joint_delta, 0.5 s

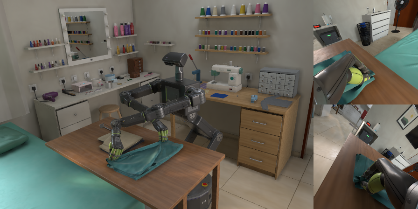R joints 82 16 -105 115 -128 29 -150, 304 149 812, 2 26 -97, 4 97 26, 2, tips 14 30 124, 21 46 124, 2 48 126, -13 47 122, -27 49 109. L joints 80 -12 -95 15 38 -77 131, 730 135 830, 49 5 -87, -10 -99 -11, 0, tips 12 -38 126, 19 -51 126, 4 -51 125, -13 -47 122, -28 -49 110. Torso joints 329. Base. Camera 1270 1388 1644, -56 -76 -34, -79 60 -5

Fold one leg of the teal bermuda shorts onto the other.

R518476519501516522517498t504527490i498486493m503492495r500500500l500500500 L556651490758527398537500t506466485i500518492m500508496r500500499l500500500 B500500500
